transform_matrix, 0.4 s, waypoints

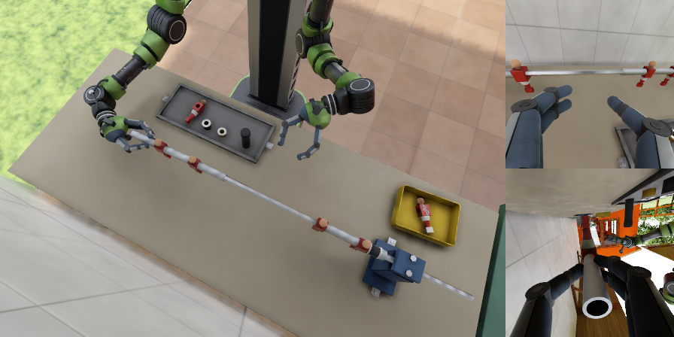R 653 -105 129, -6 100 1, -100 -6 0, 12, tips 0 -15 144, 12 14 146, -12 14 147. L 498 311 179, 92 -19 -34, -20 -98 0, 51, tips 0 35 145, 12 -34 147, -12 -34 147. Base. Camera 838 361 889, -31 -16 -94, -45 89 -1
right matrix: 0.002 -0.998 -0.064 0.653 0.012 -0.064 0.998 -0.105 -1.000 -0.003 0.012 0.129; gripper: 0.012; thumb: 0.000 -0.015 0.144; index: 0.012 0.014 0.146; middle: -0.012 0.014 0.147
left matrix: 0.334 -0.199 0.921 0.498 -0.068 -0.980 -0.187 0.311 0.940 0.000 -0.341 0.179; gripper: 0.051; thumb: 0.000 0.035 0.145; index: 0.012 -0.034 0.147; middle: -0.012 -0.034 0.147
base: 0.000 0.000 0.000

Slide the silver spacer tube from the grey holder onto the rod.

right matrix: 0.002 -0.998 -0.063 0.652 0.013 -0.063 0.998 -0.051 -1.000 -0.003 0.013 0.129; gripper: 0.000; thumb: 0.000 0.001 0.137; index: 0.012 0.000 0.140; middle: -0.012 -0.004 0.139
left matrix: 0.334 -0.199 0.921 0.498 -0.068 -0.980 -0.187 0.312 0.940 0.000 -0.341 0.179; gripper: 0.052
